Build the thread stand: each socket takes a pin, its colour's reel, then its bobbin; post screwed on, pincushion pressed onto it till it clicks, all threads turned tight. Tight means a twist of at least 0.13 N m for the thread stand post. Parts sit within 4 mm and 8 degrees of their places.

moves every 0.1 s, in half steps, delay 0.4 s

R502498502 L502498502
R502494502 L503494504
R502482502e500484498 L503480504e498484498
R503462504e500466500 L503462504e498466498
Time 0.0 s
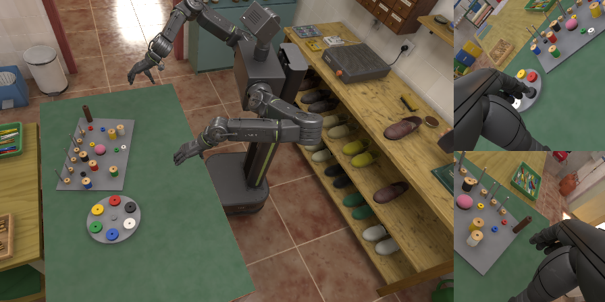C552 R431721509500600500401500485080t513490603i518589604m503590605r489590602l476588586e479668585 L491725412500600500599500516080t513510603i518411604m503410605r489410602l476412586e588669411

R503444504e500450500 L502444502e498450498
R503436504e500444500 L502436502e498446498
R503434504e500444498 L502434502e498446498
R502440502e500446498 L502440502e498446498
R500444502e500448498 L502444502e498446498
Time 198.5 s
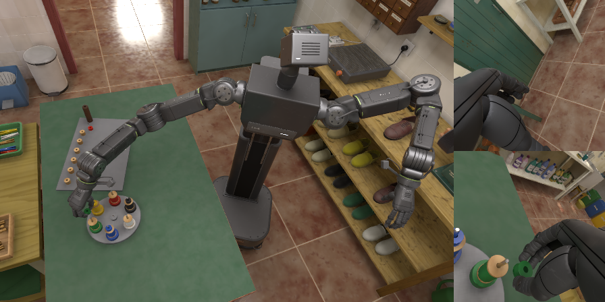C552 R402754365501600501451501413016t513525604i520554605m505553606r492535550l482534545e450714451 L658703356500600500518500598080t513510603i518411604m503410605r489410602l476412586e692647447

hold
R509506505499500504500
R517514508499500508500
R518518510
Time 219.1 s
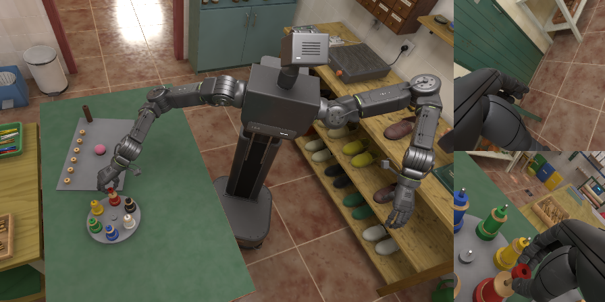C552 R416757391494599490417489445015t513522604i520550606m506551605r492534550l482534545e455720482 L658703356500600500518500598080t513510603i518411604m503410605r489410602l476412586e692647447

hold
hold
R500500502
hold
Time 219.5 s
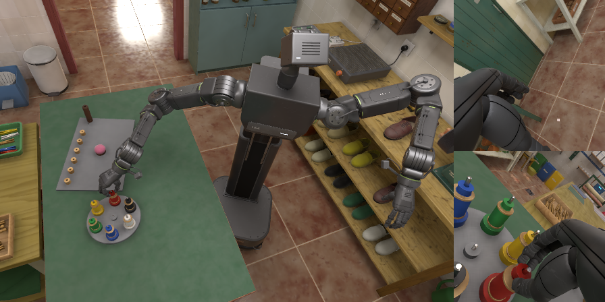C552 R416762391494599490417490445015t513522604i520550606m506551605r492534550l482534545e456722482 L658703356500600500518500598080t513510603i518411604m503410605r489410602l476412586e692647447

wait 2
R500500502500502500500t500503500i500498500m500498500
R500500502500506500500t500499500i500499500m500499500
R500500502500508500500i500501500m500501500
R500498502500510500500t500499500i500502500m500502500
R497484508500508500500t500498500i500503500m500503500
R489470522500508500500t500497500i500503500m500503500
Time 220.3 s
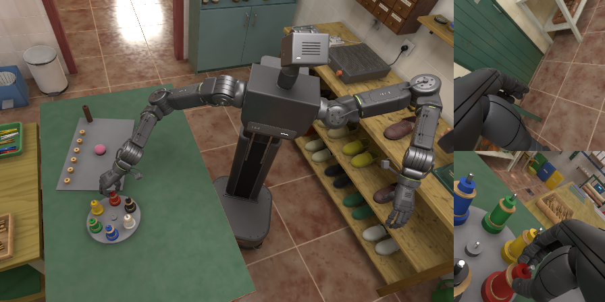C552 R416763391494599490417489445016t513522604i520550606m506551605r492534550l482534545e456722482 L658703356500600500518500598080t513510603i518411604m503410605r489410602l476412586e692647447

R473464552502510498500t500492500i500511500m500510500r500500502l500500501
R460468585502514498500i500511500m500511500l500500502
R447478609502516498500t500497500l500500503
R440484620502518498500r500500502l500500501e526498569
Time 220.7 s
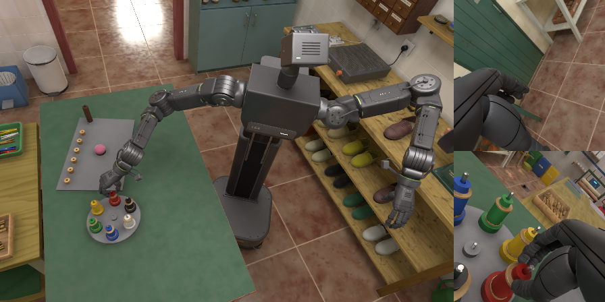C552 R416763391493599491415490449019t512520604i520552606m506552605r492534550l482534545e457723481 L658703356500600500518500598080t513510603i518411604m503410605r489410602l476412586e692647447

R437490624504518497500l500500501e528498565
R437490626504520497500r500500502l500500501e529498559
R437490626504518497500r500500502e530498552
R437490626504518497500l500500501e527496547
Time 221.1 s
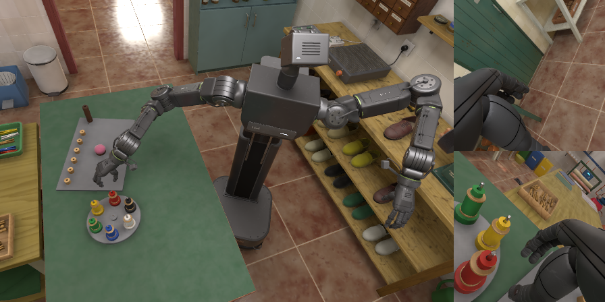C552 R410758403494599492411491455037t512513604i520563606m506564605r492534552l482534547e458722489 L658703356500600500518500598080t513510603i518411604m503410605r489410602l476412586e692647447

R437492626504518497500e524494541
R437492626502520498500l501499502e519492536
R435490625502520500500
R437490624504518499500l500499501
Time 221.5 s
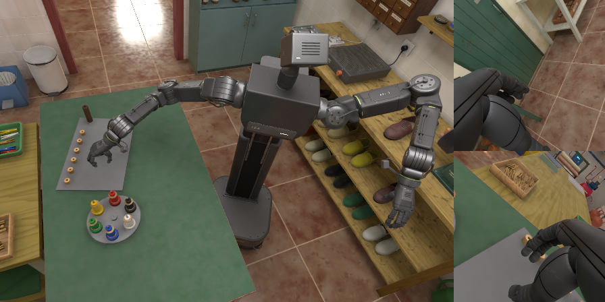C552 R400756424495600493407493465038t512514604i520564606m506565605r492534554l481534548e464722499 L658703356500600500518500598080t513510603i518411604m503410605r489410602l476412586e692647447

R437490624504518499500
R437492624504518497500
R437492624504520497500l501500500
R437490624504518497500
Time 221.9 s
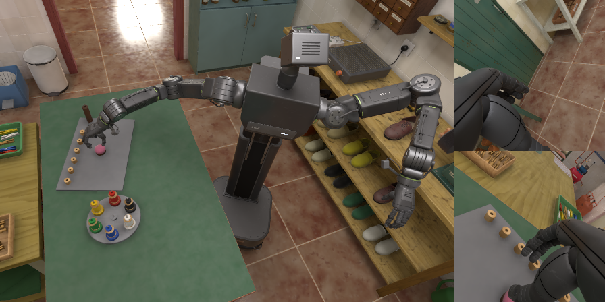C552 R389754446497600495403495475038t512514604i520564606m506565605r492534555l482533550e467720506 L658703356500600500518500598080t513510603i518411604m503410605r489410602l476412586e692647447

R437490624504518497500
R437490624504518499500
R440492620504518499500e473480478
R445494609504518499500
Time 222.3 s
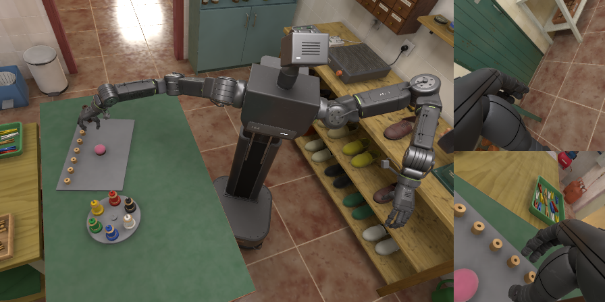C552 R379753467498600497401497486038t512514604i520564606m506565605r492534555l482533550e468718508 L658703356500600500518500598080t513510603i518411604m503410605r489410602l476412586e692647447

R456500587502516500500
R469506563502512500500
R483506535
hold
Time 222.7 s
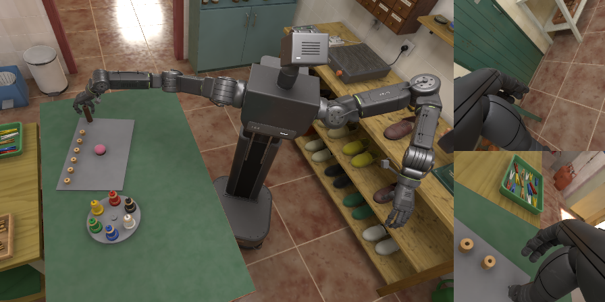C552 R368751488499600498400499496038t512514604i520564606m506565605r492534555l482533550e464714507 L658703356500600500518500598080t513510603i518411604m503410605r489410602l476412586e692647447

R499500504
hold
hold
R502510500502500500500
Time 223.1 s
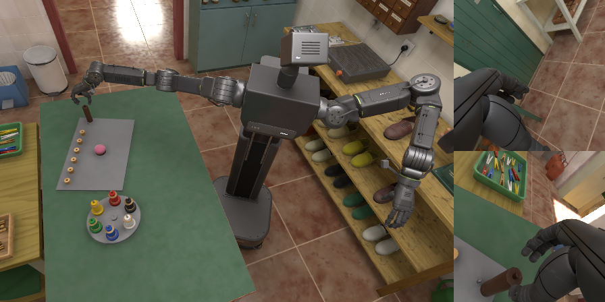C552 R362752501500600499400500503038t512514604i520564606m506565605r492534555l482533550e459710503 L658703356500600500518500598080t513510603i518411604m503410605r489410602l476412586e692647447

R502522498
R502534500502500500500
R502538500
R502536500
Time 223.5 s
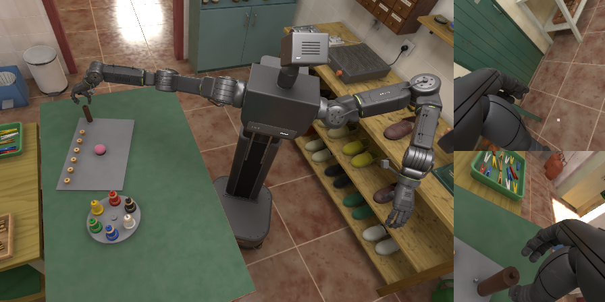C552 R362752501500600499400500503038t512514604i520564606m506565605r492534555l482533550e459710502 L658703356500600500518500598080t513510603i518411604m503410605r489410602l476412586e692647447

R502530500
R502518500
hold
hold
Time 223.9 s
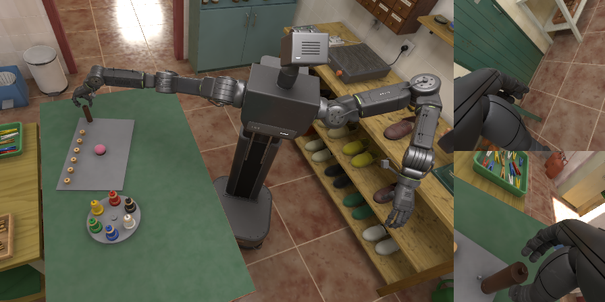C552 R362758501500600500400500503038t512514604i520564606m506565605r492534555l482533550e459711501 L658703356500600500518500598080t513510603i518411604m503410605r489410602l476412586e692647447

hold
Rt500503500i500495500m499497500
Rt500505500i500493500m499495500
Rt500505500i500493499m500495500
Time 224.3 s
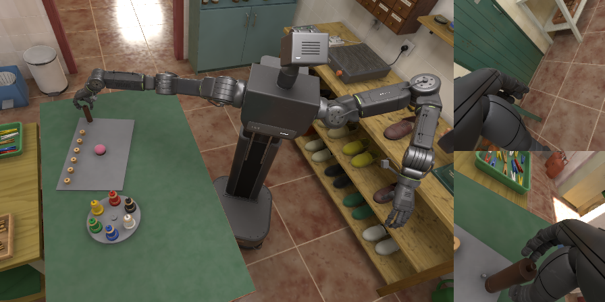C552 R362761501500600500400500503038t512514604i520564606m506565605r492534555l482533550e459713500 L658703356500600500518500598080t513510603i518411604m503410605r489410602l476412586e692647447

Rt500505500i500492499m500495500
Rt500504500i500494500m500495500
Rt500504500i500495500m500495500
Rt500499500i499501500m500494500
Rt500501500i499499500m500499500
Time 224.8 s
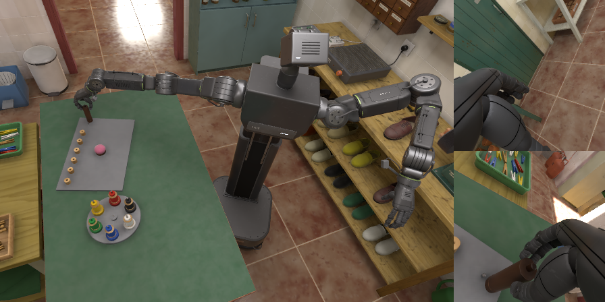C552 R362761501500600500400500503028t512518605i520558606m505560605r492534555l482533550e459713500 L658703356500600500518500598080t513510603i518411604m503410605r489410602l476412586e692647447

Rt501509498i499495498m500497498
Rt501516496i499491498m500496497r500500497l500500498
Rt501513497i499493498
Rt501514496i499493498m500495498l501500498
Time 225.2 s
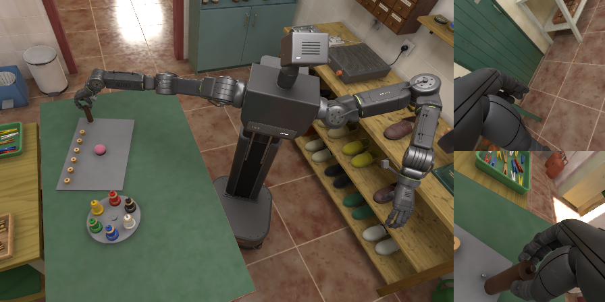C552 R362761501500600500400500503022t512519605i520554606m505555606r492534555l482533550e459713500 L658703356500600500518500598080t513510603i518411604m503410605r489410602l476412586e692647447

Rm500494498r500500498l501500498
Ri499492497r500500498
Rt502514497r500500498l500500498
Rr500500498l500500498
